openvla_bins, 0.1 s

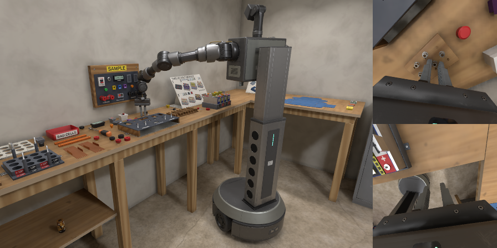R 517 -369 2111, 0 95 30, 64 -23 73, 27. L -327 -73 1704, 1 95 30, -100 1 0, 17. Base. Camera 1321, 0 -95 -30

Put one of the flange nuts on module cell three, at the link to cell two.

128 128 128 128 128 128 62 128 128 128 128 128 128 7 128 128 128
